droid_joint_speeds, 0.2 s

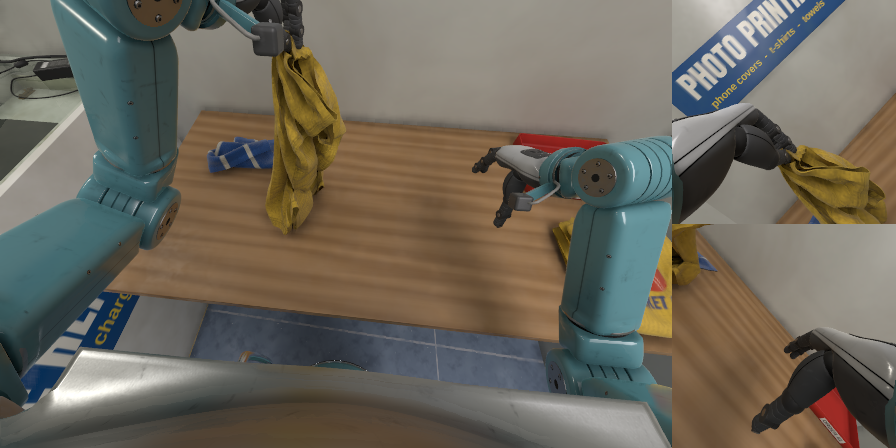R joints 21 18 -1 129 21 -100 7, 468 -252 173, 9 1 -100, 99 13 9, 96, tips 15 -12 123, 21 106 124, 4 106 125. L joints 60 13 -26 128 19 -105 29, 516 98 395, 45 -12 -88, -85 22 -47, 0, tips 8 -45 123, 22 -50 125, 4 -61 125. Torso joints 328. Base. Head 5 58. Camera 129 6 569, 53 5 -85, 9 -100 0

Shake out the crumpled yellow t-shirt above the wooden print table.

[-0.01, 0.00, 0.01, 0.00, 0.01, 0.01, 0.00, 0.00, 0.000, 0.000, 0.000, 0.000, 0.000, 0.000, 0.000, 0.000, 0.000, 0.48, 0.00, -0.07, -0.25, 0.14, 0.26, 0.08, 1.00, 0.000, 0.000, 0.000, 0.000, 0.000, 0.000, 0.000, 0.000, 0.000, 0.001, 0.000, 0.000, 0.00, 0.00, 0.00]
